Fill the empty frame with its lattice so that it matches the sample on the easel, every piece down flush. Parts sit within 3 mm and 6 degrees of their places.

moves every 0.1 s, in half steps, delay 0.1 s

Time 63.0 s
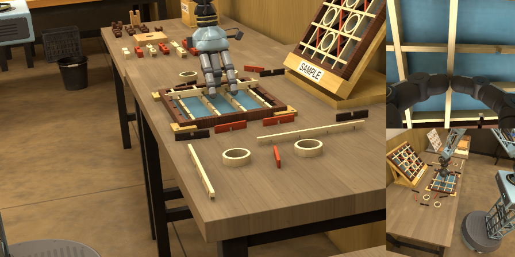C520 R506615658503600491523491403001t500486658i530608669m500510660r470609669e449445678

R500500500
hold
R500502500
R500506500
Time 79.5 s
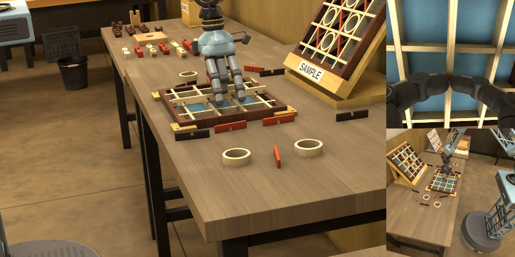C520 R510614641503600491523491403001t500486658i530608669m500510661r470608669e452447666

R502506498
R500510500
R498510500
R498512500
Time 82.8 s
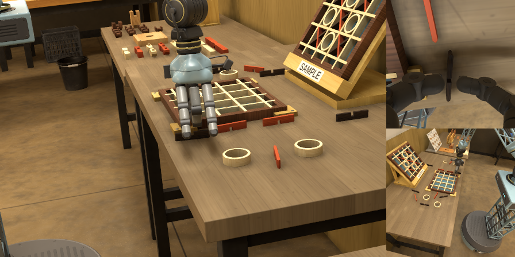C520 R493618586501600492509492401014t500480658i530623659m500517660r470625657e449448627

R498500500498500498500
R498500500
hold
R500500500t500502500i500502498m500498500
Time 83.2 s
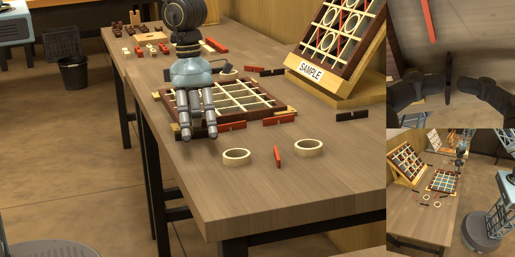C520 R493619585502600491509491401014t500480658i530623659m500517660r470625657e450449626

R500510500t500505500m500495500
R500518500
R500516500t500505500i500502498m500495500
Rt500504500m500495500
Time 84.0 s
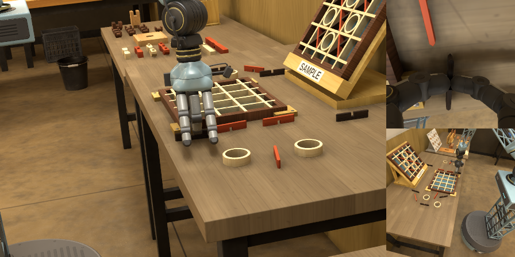C520 R493622585502600491509491401000t500487659i530622660m500510661r470625657e451451626

Ri500498501m500496497r500494505
Rt500502498i500497503m500495497r500493506
R500496500i500497503r500492506
R500474500i500499501m500496498r500492506
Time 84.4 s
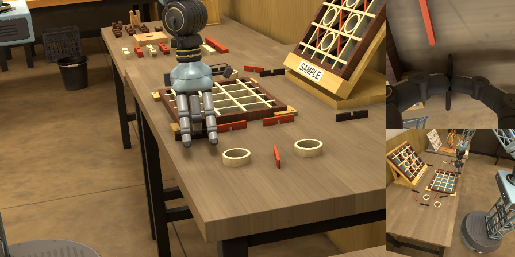C520 R493622585502600491509491401000t500486658i530617663m500510660r470619661e451451626

R500450508500504500500i500498501r500492506
R504440543500522498500
R506448587501542496500i500499500r500495503
R511468612499550496500i500496503
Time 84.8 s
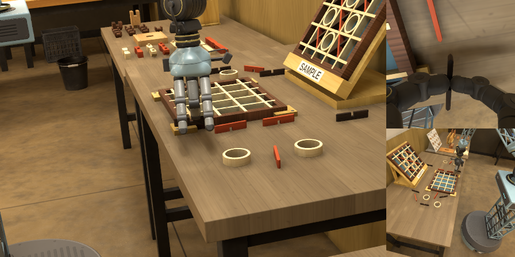C520 R493612591502600491498491400000t500486658i530615665m500510660r470611668e448445631

R512486618499550496500i500494504
R513500614498548498500
R513508612498546498500
R510514596498540498500i500498501r500500501
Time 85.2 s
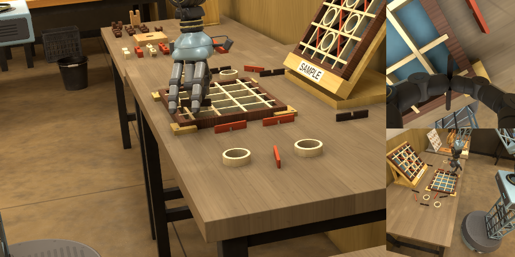C520 R496610614502599490463491408000t500486658i530610668m500510660r470608669e448441654

R505522562498526498500
R501522529498514498500
R500514508
Rr500501499
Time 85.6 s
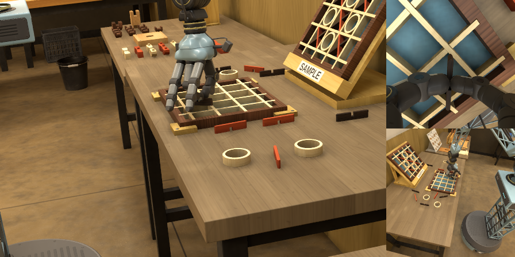C520 R497614626502599488447491416000t500486658i530608669m500509660r470609670e450445669

R500500500
R500500500502500500500
Rr500499500
hold
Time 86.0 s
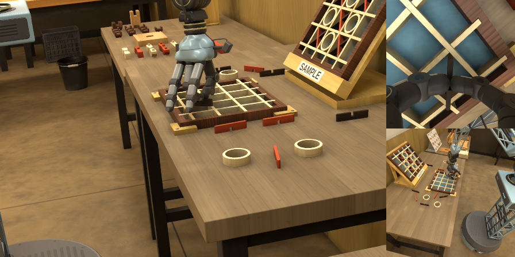C520 R497614626502599489447492416000t500486658i530608669m500510660r470609669e451445669

R500500500
R500502500
R500506500
R500508500
R500506502
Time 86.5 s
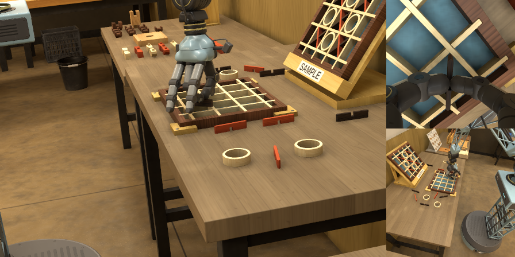C520 R497614626502599489447492416000t500486658i530608669m500510660r470608669e451445669

R498504502
R496504501
R498508500
R500510500
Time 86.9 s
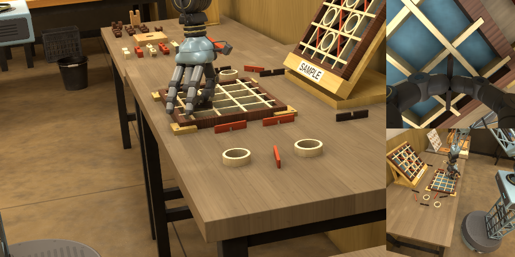C520 R497616627502599489447492416000t500486658i530608669m500510660r470608669e451446668

R500510500
R500508500
R500510500500500502500
R500510500
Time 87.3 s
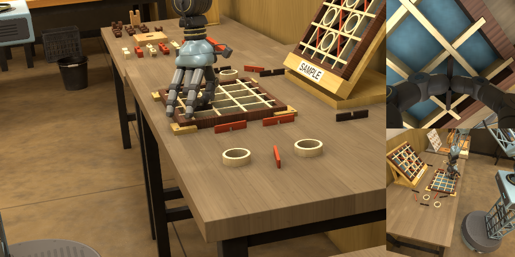C520 R497618627502599489447492416000t500486658i530608669m500510660r470608669e453448668

R500510500
R500508498
hold
hold
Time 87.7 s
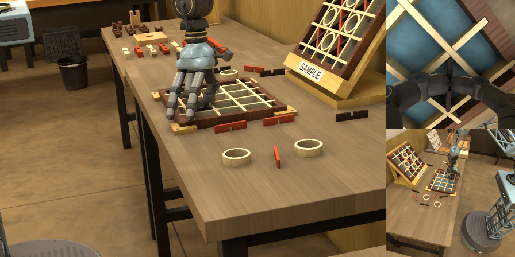C520 R497620626501599489447491416000t500486658i530608669m500510660r470608669e454449668

hold
hold
R500498500t500502499m500498499
Rt500500501m500499500
R500496500t500499500m500501500
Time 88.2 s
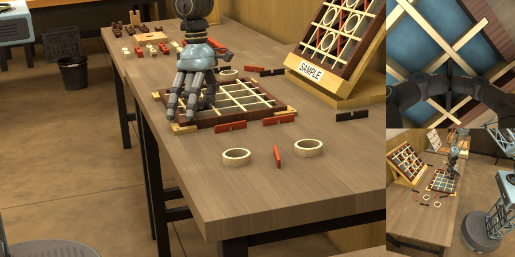C520 R497620626501599489447491416000t500486658i530608669m500510660r470608669e454449668

hold
Rt500498500m500502500
R500496500502498500500t500495500i500508495m500506500r500508495
R500490500500490500500t500495500i500512492m500507500r500512492
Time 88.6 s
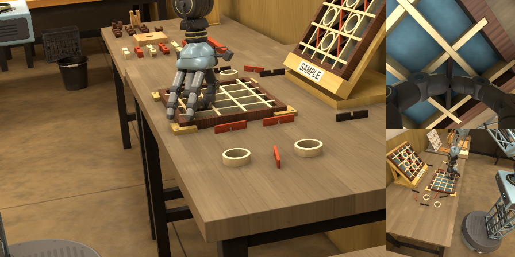C520 R497619626501599489447491416001t500486658i530608669m500510660r470608669e454449668

R500484498500478500500i500513490r500513491
R503482496500458502500i500509493m500503500r500509493
R506482489500440502500i500505495r500506495
R509484483500430502500i500503497
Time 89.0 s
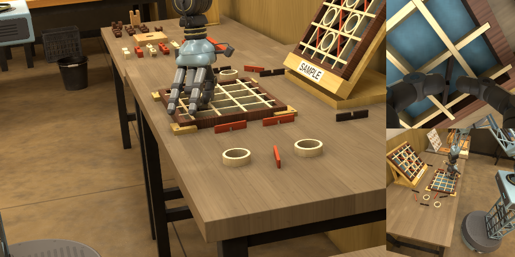C520 R498616626503599489467491406012t500481658i530622659m500517660r470622659e451445663

R510486481500428500500i500502498
R512488480500428500500
R514490478498430500500r500501499
R514494480498430500500
